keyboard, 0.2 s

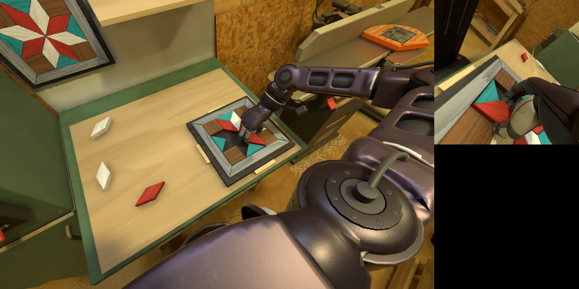R 112 478 329, 0 100 0, -85 0 -53, 33, tips 12 15 105, 20 61 106, 5 62 105, -8 35 47, -18 35 43. Base. Head -32 58. Camera 525, 0 85 53, 100 0 0

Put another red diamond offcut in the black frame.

> r3 z4 thumb -1 -9 1 index 0 6 0 middle 0 6 1
